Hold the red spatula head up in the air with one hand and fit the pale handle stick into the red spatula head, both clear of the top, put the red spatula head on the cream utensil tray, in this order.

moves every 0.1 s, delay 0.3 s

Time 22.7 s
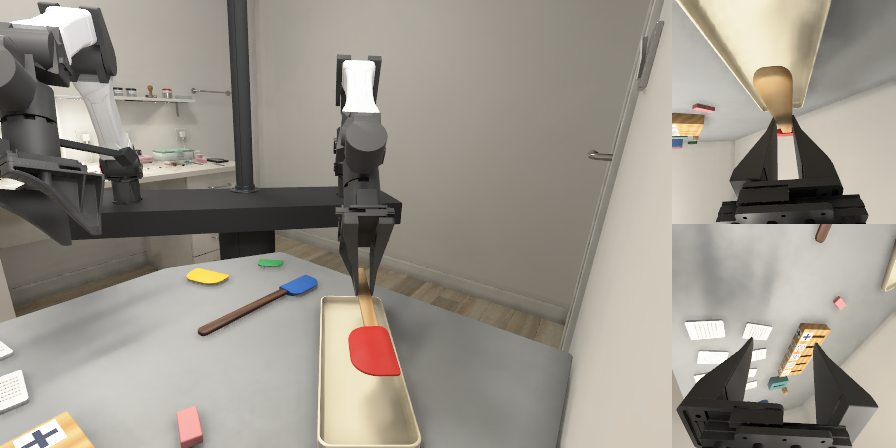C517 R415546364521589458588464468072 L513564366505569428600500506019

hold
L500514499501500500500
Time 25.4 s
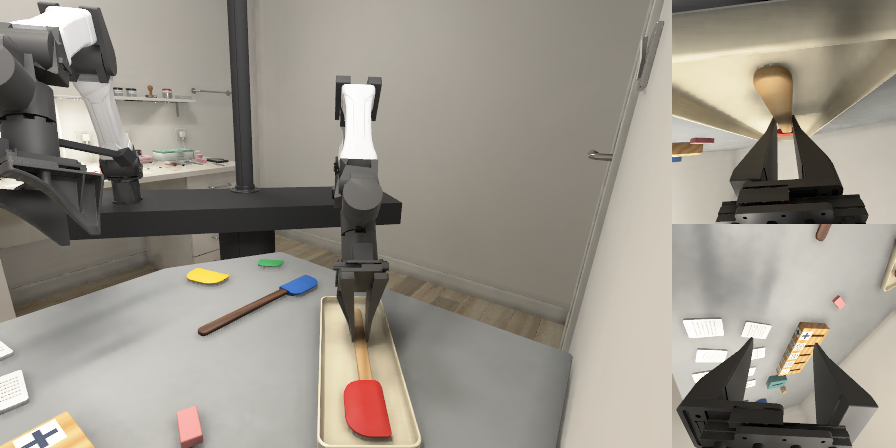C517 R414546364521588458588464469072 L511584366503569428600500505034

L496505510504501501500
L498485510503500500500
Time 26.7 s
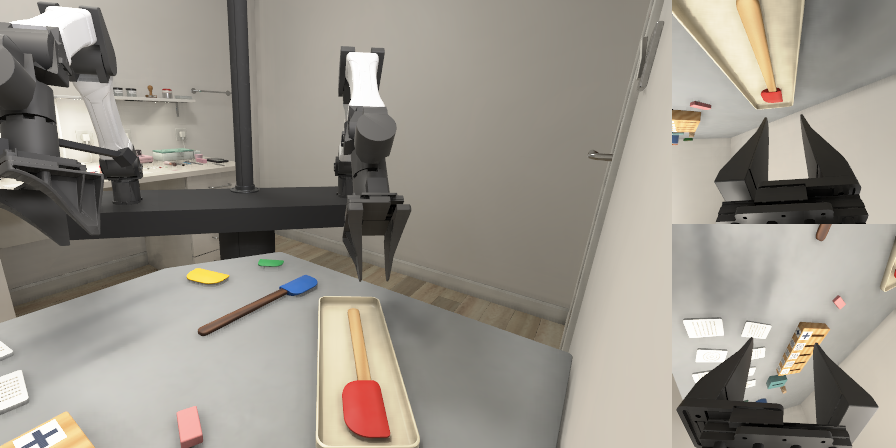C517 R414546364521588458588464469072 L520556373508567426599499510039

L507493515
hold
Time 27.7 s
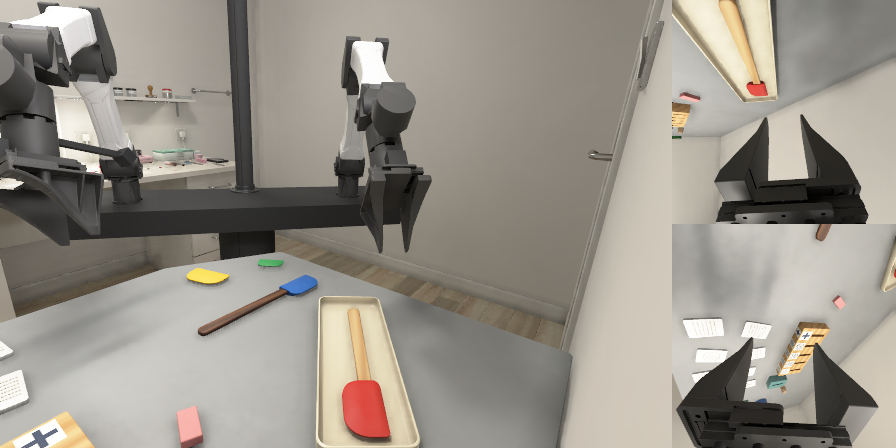C517 R414546364521588458588464469072 L525552379511569428599499514039

hold
hold
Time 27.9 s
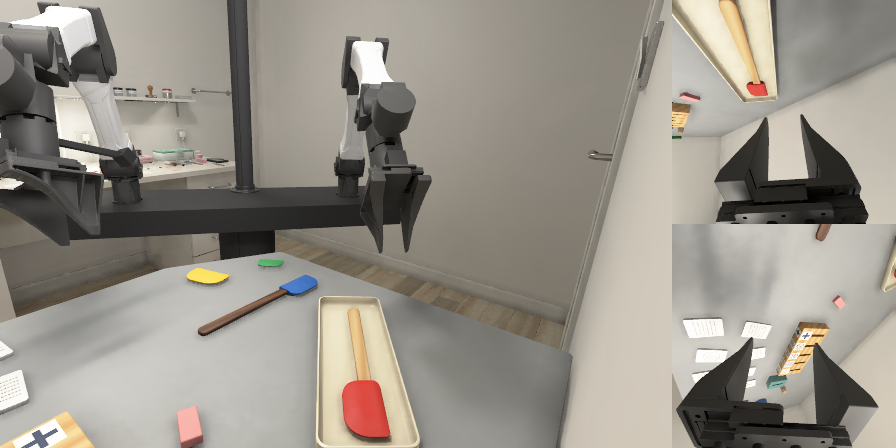C517 R414546364521588458588464469072 L525552379511569428599499514039

hold
hold
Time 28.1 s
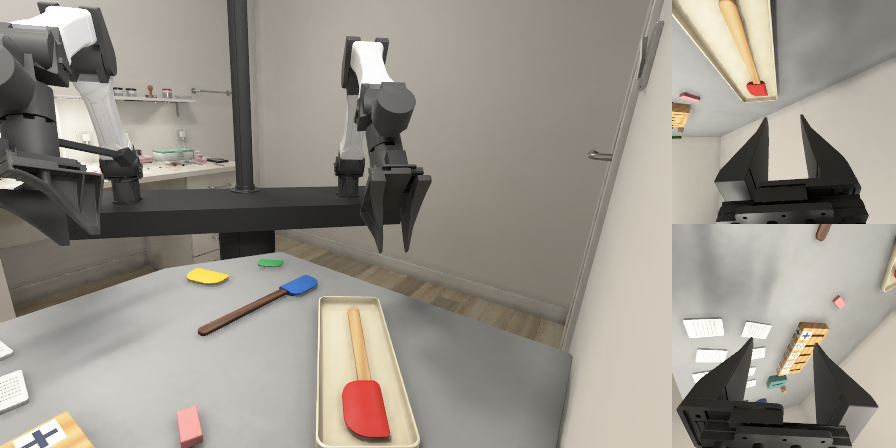C517 R414546364521588458588464469072 L525552379511569428599499514039

done
